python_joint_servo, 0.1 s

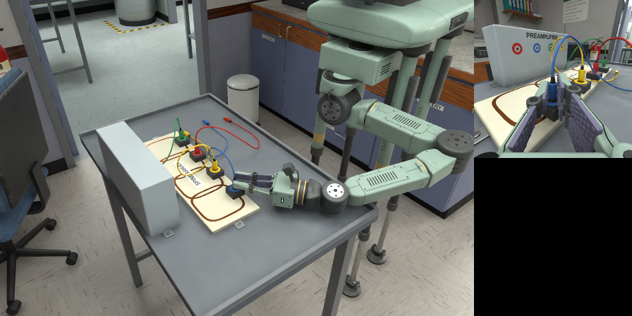R joints -97 89 101 125 -9 30 108, 678 14 898, 54 -84 1, -84 -54 0, 12. Torso joints 544. Base. Camera 1192 580 1531, -54 -61 -59, -74 67 -2
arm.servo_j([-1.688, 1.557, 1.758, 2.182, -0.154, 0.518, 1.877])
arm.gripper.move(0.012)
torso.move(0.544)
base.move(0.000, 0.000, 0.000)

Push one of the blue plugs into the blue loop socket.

arm.servo_j([-1.687, 1.571, 1.755, 2.184, -0.150, 0.515, 1.864])
arm.gripper.move(0.000)
torso.move(0.542)
